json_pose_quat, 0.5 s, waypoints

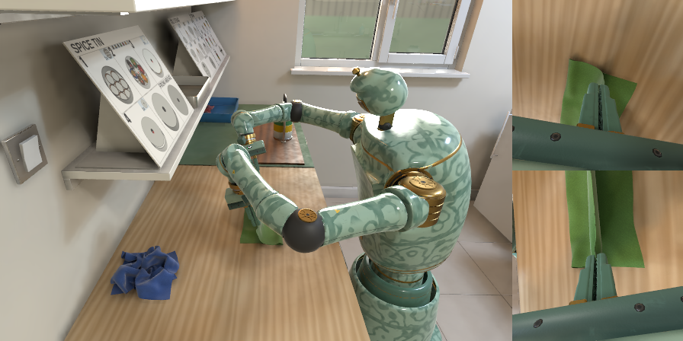R 532 -154 87, -30 45 -84, 95 15 -26, 2. L 527 133 89, -30 -1 -95, 95 1 -30, 2. Base. Camera 513 913 676, 2 -88 -47, -100 -3 2
{"right": {"position": [0.532, -0.154, 0.087], "rotation": [0.274, -0.650, -0.706, -0.069], "gripper": 0.002}, "left": {"position": [0.527, 0.133, 0.089], "rotation": [0.103, -0.695, -0.703, 0.113], "gripper": 0.002}, "base": [0.000, 0.000, 0.000]}

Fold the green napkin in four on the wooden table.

{"right": {"position": [0.556, -0.154, 0.046], "rotation": [0.302, -0.637, -0.708, -0.038]}, "left": {"position": [0.551, 0.134, 0.045], "rotation": [0.135, -0.689, -0.698, 0.141]}}
